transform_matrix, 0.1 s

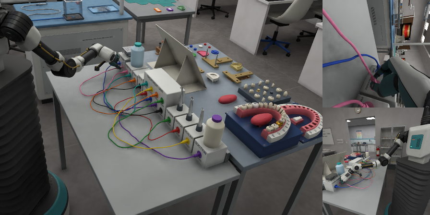R 664 -356 52, 50 -46 -73, 68 74 0, 1, tips 16 36 124, 16 58 125, 7 45 63, -10 43 56, -22 42 50. Base. Camera -1031 -1051 1022, 80 19 -57, 28 -95 9
matrix: -0.539 0.675 0.503 0.664 0.496 0.738 -0.458 -0.356 -0.680 0.003 -0.733 0.052; gripper: 0.001; thumb: 0.016 0.036 0.124; index: 0.016 0.058 0.125; middle: 0.007 0.045 0.063; ring: -0.010 0.043 0.056; little: -0.022 0.042 0.050
base: 0.000 0.000 0.000

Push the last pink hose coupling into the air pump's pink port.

matrix: -0.538 0.681 0.496 0.664 0.497 0.732 -0.466 -0.356 -0.681 -0.005 -0.733 0.050; gripper: 0.000; thumb: 0.017 0.035 0.124; index: 0.016 0.059 0.125; ring: -0.011 0.044 0.055
